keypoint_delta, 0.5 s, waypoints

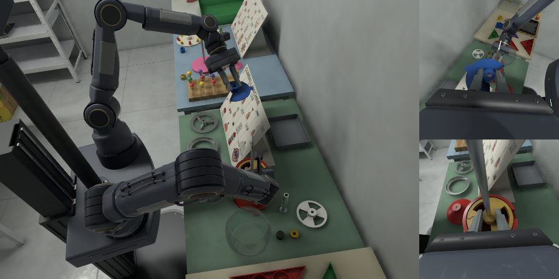R 71 869 593, -7 64 77, 100 0 9, 29. L 23 617 775, 36 64 -68, -88 0 -47, 27. Base. Camera 1050, -8 75 65, 99 10 0

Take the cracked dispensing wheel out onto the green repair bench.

R500303500529501502471501497 L500500500523500513476500488 B500500500
